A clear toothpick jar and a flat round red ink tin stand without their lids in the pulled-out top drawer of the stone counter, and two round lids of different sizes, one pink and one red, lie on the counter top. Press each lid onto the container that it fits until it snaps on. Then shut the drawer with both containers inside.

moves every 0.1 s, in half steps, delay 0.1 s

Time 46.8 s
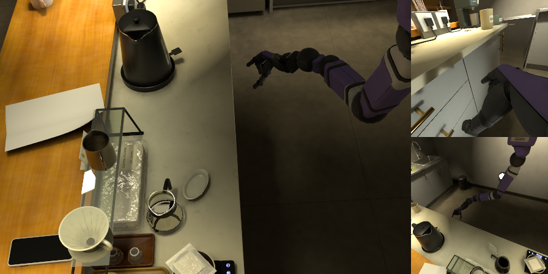C551 R515836591431571487482500598058t514495622i515599620m506537587r492532578l482532571e590781500

hold
R500500500
hold
hold
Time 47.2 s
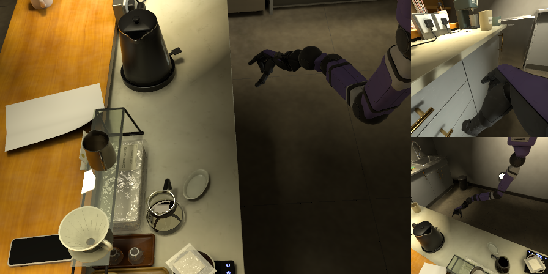C551 R516835591431571487482500598058t514495622i515599620m506537587r492532578l482532571e590781500

hold
hold
hold
hold
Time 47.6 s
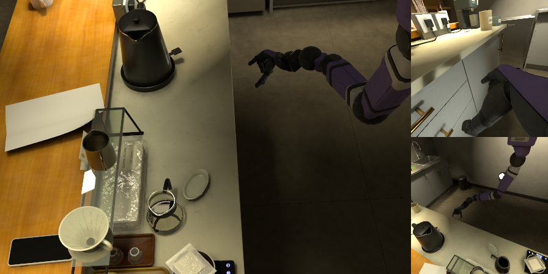C551 R516835591431571487482500598058t514495622i515599620m506537587r492532578l482532571e590781500

hold
hold
hold
hold
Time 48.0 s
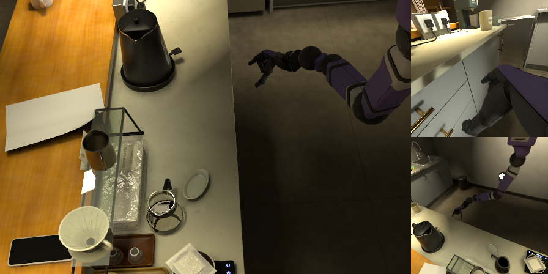C551 R516835591431571487482500598058t514495622i515599620m506537587r492532578l482532571e590781500

done
